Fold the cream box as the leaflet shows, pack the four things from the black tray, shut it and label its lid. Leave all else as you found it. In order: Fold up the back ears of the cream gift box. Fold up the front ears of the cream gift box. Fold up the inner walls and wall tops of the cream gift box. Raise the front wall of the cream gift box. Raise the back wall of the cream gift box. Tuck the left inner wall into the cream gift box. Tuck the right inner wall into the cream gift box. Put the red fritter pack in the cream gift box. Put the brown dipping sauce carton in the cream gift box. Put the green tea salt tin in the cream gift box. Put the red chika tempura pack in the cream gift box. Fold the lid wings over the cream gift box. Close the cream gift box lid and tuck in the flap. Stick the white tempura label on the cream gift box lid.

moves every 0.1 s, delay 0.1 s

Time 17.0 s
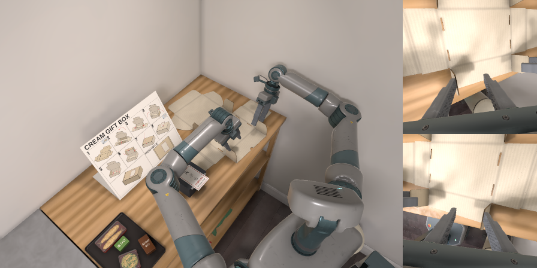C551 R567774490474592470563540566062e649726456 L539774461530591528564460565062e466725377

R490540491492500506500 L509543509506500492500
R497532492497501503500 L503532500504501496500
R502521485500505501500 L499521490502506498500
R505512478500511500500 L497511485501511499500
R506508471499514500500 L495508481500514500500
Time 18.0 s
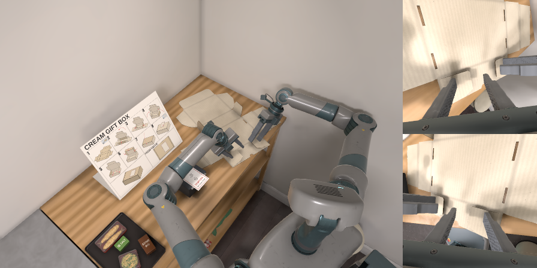C551 R565789474456585472572552546063e666732447 L542789458548584526572446544062e461743371

R506494476497511499500 L490494487498511502500
R509481488498506497500 L488481490498505504500e494479502
R515469500500502494500 L481470490497501507500e493468504
R521461506503500491500 L477460489496500510500
R527459509505500488500 L471458486495500513500
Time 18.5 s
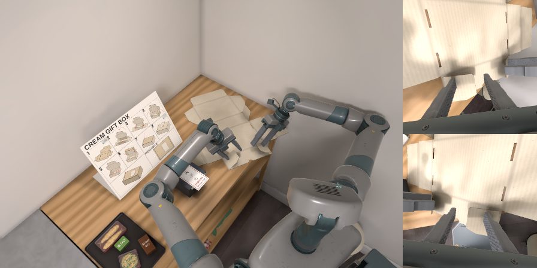C551 R568786466455586477579550534064e674727442 L538786453548586517579449534064e459738371

R532461514507500486500 L465460486495500516500
R539472524510501486500 L452473489497499518500
R544485535513502487500 L441487494500498519500
R544497545516503489500 L434499502501498518500
R539504552517503490500e506495496 L434506510500498516500e493483497
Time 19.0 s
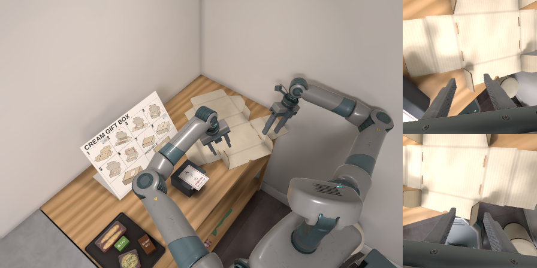C551 R583771475472595489588530538064e675722442 L520771449526596513588471537064e455720371

R530511556516502492500e499498501 L438513518498499513500
R521518558514502493500 L443519524497500511500
R509528555510501494500 L450528528497500508500
R499533548506501495500 L459533528498500506500
R496526532 L473526519499500504500
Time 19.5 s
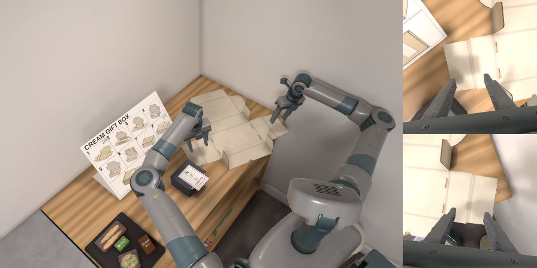C551 R595777499484598511591511539064e675722443 L494777456507599510591489539064e455717371

R496513515502500498500
hold
hold
hold
L500500500
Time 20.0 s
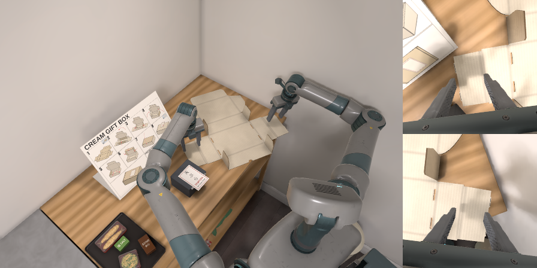C551 R594783508487598513592507539064e670724446 L487784461504600509592493539064e459720374

L500500500
R499500499
R499500499
R499500499
hold
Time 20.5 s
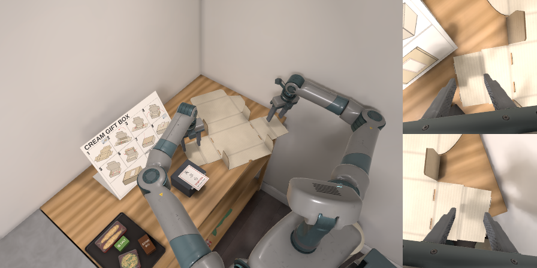C551 R594784508487598513592507539064e670725446 L487784462504600509592493539064e459720374

hold
hold
R498508499500500500540 L501508498501499500516
R497517500500499500540 L502518498
R496524500500499500540 L503525498500499500500
R497524500500499500512 L503525499
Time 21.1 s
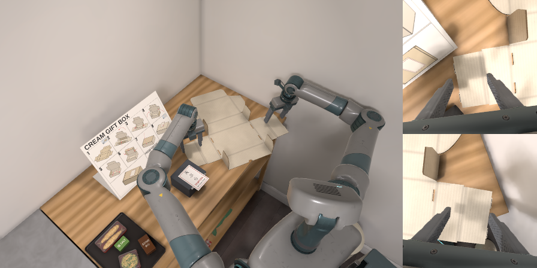C551 R594786508487598513592507540102e669725446 L487787462504599509592493540080e459721374

R498520499 L502520498
R499515498 L502515498
R496508497 L504509500
R493502496 L507503501
R492497495 L507497502e508496505
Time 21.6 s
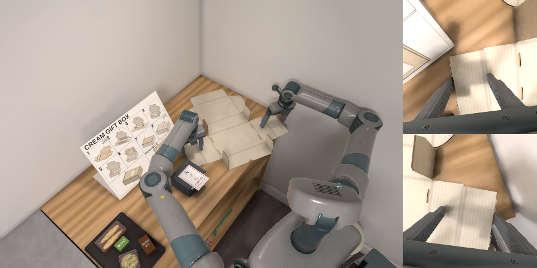C551 R593794508487598513591507540114e669728446 L488795462503600509591493540080e460726374

R492491496 L507491502
R492480496 L507481502501500498500
R488470493499500504500 L512471503502500496500
R481464490497500508500 L519465505504500492500
R473463487495499513500 L528463509506500487500
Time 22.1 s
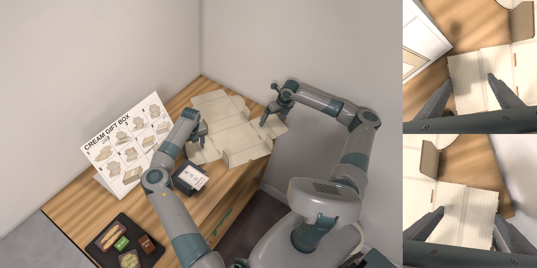C551 R591790508488598514591506540116e668727447 L490791463503600509591494540082e461723375

R463466483492499519500 L539468514508500480500
R454473479489499524500 L549476518510500475500
R450490477488499526500e502504499 L552494520511500474500e500524499
R452508479488500524500 L548512518509500477500
R467518486491500517500 L533521512506500483500
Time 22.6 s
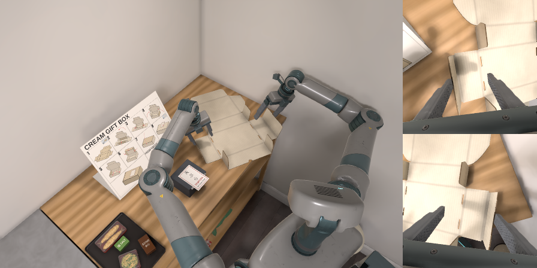C551 R578773502466594505587529539114e667725447 L503775468525595520587469538079e461721375

R486520494 L514522504502499490500
R509504505498500505500 L491503497501499496500
R529491508501500500500 L472489485500499501500
R540499512504500493500 L460496478497500507500
R537514513505500489500 L460511479495500511500
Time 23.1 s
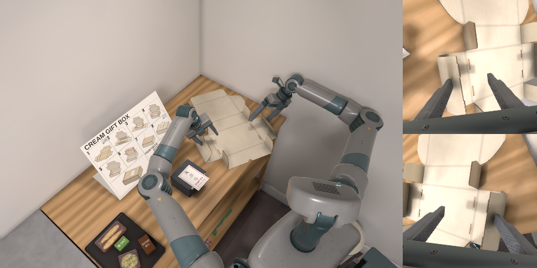C551 R575778501454589499583543537114e670726446 L507780471536590524582457537080e458728372

R518528507503500493500 L479525490497500507500
R497534499500500499500 L500533500499500501500
R484531492502500496500 L515531506499500503500
R482525491505500488500 L518525506496500511500
R486519492508500482500 L515519504493500518500
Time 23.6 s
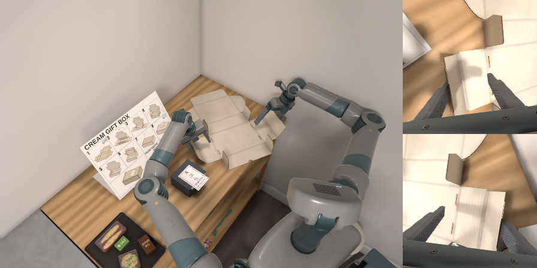C551 R581788503462593502586534538114e670728445 L500789467529594520586465538080e457731371

R490515494509500481500 L510515502492500520500e549484529
R489512495506500488500 L510510503494500515500
R489506495 L511506504
R490499495500500500500 L511500503
R491493496 L507493502
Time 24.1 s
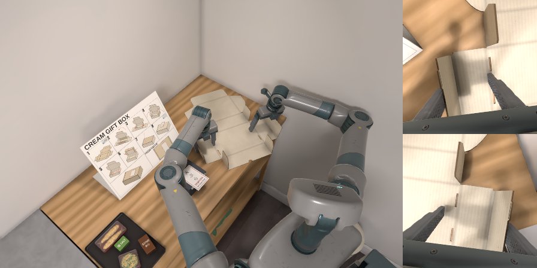C551 R577794501485598512591509540115e661730450 L504794468506599510591490540081e473726381

R493485497499499503500 L506486501
R492477495499499504500 L507478501502500497500
R489471493498499506500e499490502 L512472502502501495500
R485468491497499507500 L516468504503501493500
R479466489496499509500 L522467507504501491500
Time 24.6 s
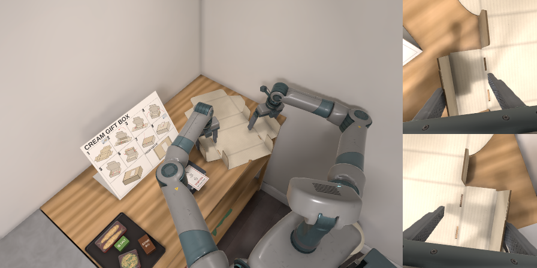C551 R575790501484598512591510540116e660729451 L505790470506599510591490541082e474723381

R474467487495499510500 L528468509505500489500
R468472485495500511500 L533473512505500489500
R465478484495500511500 L537479513505500489500e515496507
R466482485496500510500 L536485514504500490500e518497506
R469487486497500508500 L535490513504500491500
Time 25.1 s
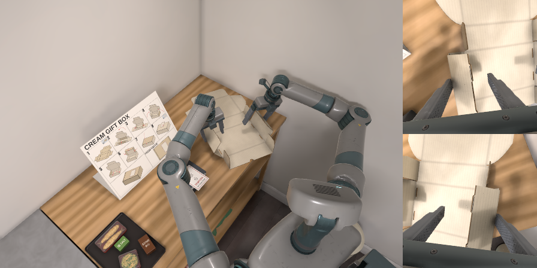C551 R564776496472596506589524539114e658726452 L515776474518597515589477540081e477719383

R478492489 L524494508
R490496494 L510498503
R511501503 L490504494501500499500
R528505511500500499500 L473508487501500500500
R542507517501500498500 L459510481500500501500
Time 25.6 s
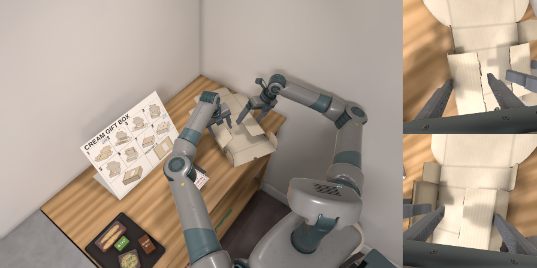C551 R557773493465594504587530539114e656726453 L523774477524595518587471539080e480718384

R546507519501500496500 L453506479499500502500
R543498517501500496500 L457491481498500503500
R535480514501500496500 L465474484498500504500
R524455509503500496500e503493499 L477453488498500505500e494467497
R514444504503500495500e492482506 L486444491498500505500e505460501
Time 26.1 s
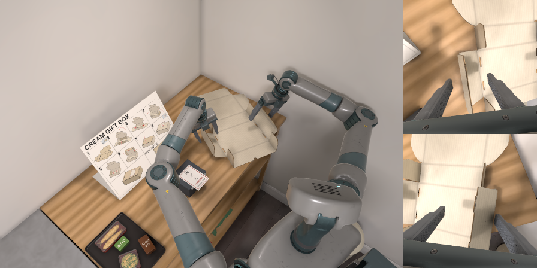C551 R575772501470595505588526539114e664725449 L506774470521596517588474539080e466719378

R506457500 L494456494
R502476500
hold
hold
hold
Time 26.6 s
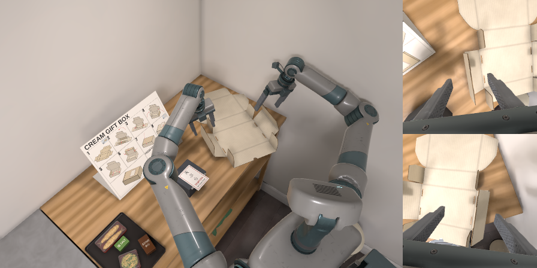C551 R579757502474596508589521540114e662719451 L503758468517597515589479540080e466708377

hold
hold
R500498497
hold
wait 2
R500498498 L500498498
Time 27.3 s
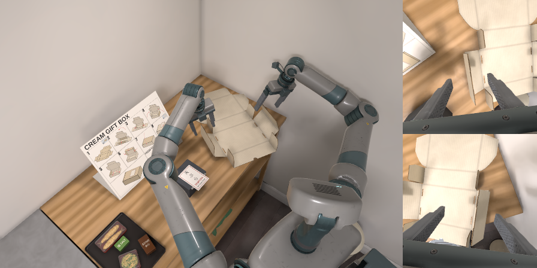C551 R579757502474596508589521540114e662719451 L503759468517597515589479540080e466708377

hold
Re496506502 Le506503503
R500498499e494511503 Le507506503
Re493515504 Le508508503
Re492514504 Le508508503
Re493514504 Le508508503
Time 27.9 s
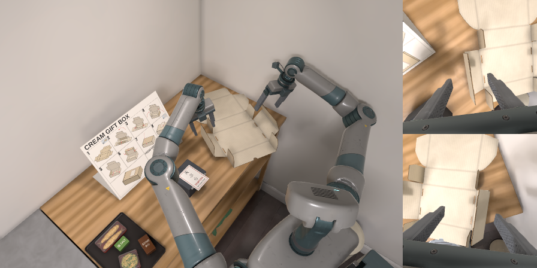C551 R579757502474596508589521540114e662722451 L503759468517598515589479540080e467709378

R500499498 L500499498
hold
hold
hold
hold
R507499491501488498476 L521503505502500496460
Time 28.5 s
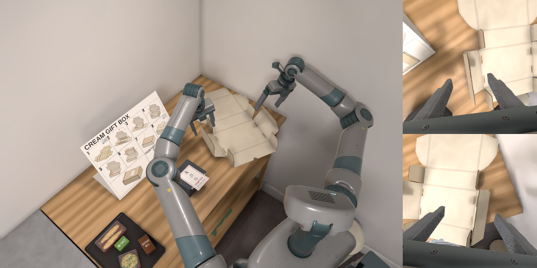C551 R579757502474596508589521540114e660725452 L503758468517597515589479540080e468711378

R513499484502476496500 L542506511504500492460
R519499479503467494500 L559510516505500489460
R520499477503464494500 L562513517506499488460
R519498477503463494500 L560518517506499488468
R519498476503463494500 L557521517507499488500
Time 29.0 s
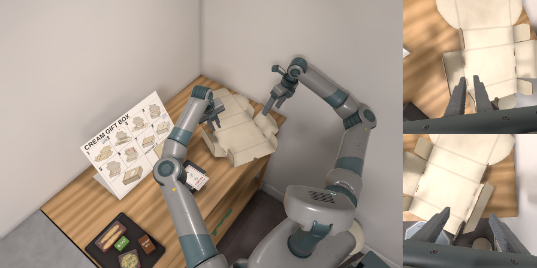C551 R584757496478597503572515568090e663725450 L519762473527594520586467539002e474716381

R519498477503464493500 L557523517507499489500
R519498477504464493500 L556524517507500489500e525526510
R516499477503464494500 L557524517506500489500
R512500476503464494500 L555524518506499489500
R505501475503464494500 L555524517506499489500
